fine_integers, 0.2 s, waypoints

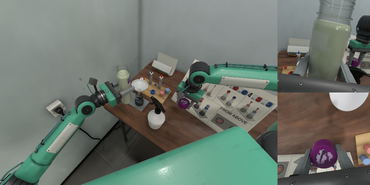R 391 -365 157, -1 0 -100, 84 54 -1, 52. L 512 -101 269, 30 -95 -1, -95 -30 0, 55. Base. Head -18 49. Camera 128 -26 667, 62 -20 -76, -31 -95 0
39144,-36531,15716,-15104,-27447,35,5169,51185,-10083,26930,14363,-10568,14253,5468,0,0,0,-3192,8615

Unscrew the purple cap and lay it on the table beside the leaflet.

38140,-38904,11208,-17365,-26161,-9,4193,51196,-10069,26992,14355,-10562,14268,4460,-7,6,4,-3192,8615
